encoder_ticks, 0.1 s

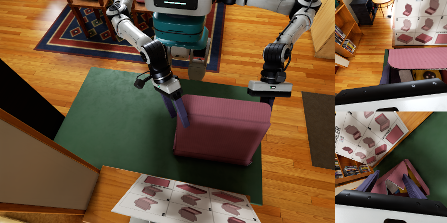R joints 95 -8 -78 39 -96 68 90, 669 121 266, 39 39 -83, -57 -60 -55, 86. L joints 100 68 -96 96 67 -60 46, 629 422 240, 67 9 -74, 17 -98 3, 2. Torso joints 328. Base. Camera 986 180 903, -46 -15 -87, -22 97 -5
3132,1962,1163,2494,951,2821,3078,86,3184,2821,960,3141,2806,1369,2566,2,328,0,0,2048

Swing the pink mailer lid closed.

3132,1958,1164,2490,952,2819,3078,85,3183,2823,959,3146,2803,1371,2569,2,328,0,0,2048
